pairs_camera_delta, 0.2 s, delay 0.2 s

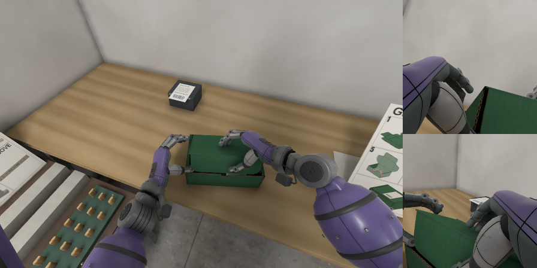R 77 60 538, -63 41 66, -29 -91 29, 63, tips 17 6 124, 21 83 126, 3 84 126, -13 84 121. L -38 51 561, 72 -24 65, 35 94 -3, 65, tips 14 -4 122, 21 -84 125, 4 -84 125, -13 -85 122. Base. Camera 570, 0 -65 -76

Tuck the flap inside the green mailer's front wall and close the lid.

R: position x=+0 y=-4 z=-11 rotation rx=+12.9 ry=-0.1 rz=-1.7 grip=-16 thumb thumb_x=-3 thumb_y=+10 thumb_z=+0 index index_x=+0 index_y=+0 index_z=+0 middle middle_x=+1 middle_y=-11 middle_z=-2 ring ring_x=+0 ring_y=-11 ring_z=-1 | L: position x=-2 y=+7 z=-4 rotation rx=+0.5 ry=-1.0 rz=-0.4 grip=+5 thumb thumb_x=-11 thumb_y=+6 thumb_z=-2 index index_x=+0 index_y=+0 index_z=+0 middle middle_x=+0 middle_y=+0 middle_z=+0 ring ring_x=+0 ring_y=+0 ring_z=+0 | base forward=+0 left=+0 turn_left=+0.0
